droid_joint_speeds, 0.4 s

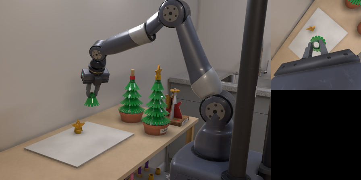R joints -8 34 78 -22 49 -128, 620 15 236, 37 -23 -90, -54 -84 -1, 25. Torso joints 566. Base. Camera -239 1067 588, 50 -83 -24, -85 -52 3

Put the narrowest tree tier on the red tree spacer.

[0.38, -0.01, -0.30, 0.02, 0.35, 0.07, 1.00, 0.000, 0.000, 0.000, 0.000]
